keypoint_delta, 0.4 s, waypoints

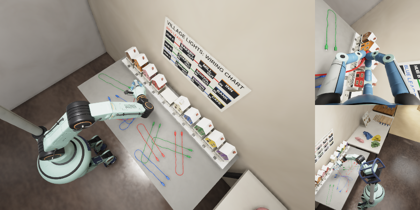R -100 947 518, -31 34 89, 77 -46 45, 3, tips 0 -13 145, 3 2 141, -10 8 145. Base. Camera 1247, 5 93 35, 100 -5 0

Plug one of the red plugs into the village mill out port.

R506414485530489514526495506t500512494i495498497m514485489 B500500500
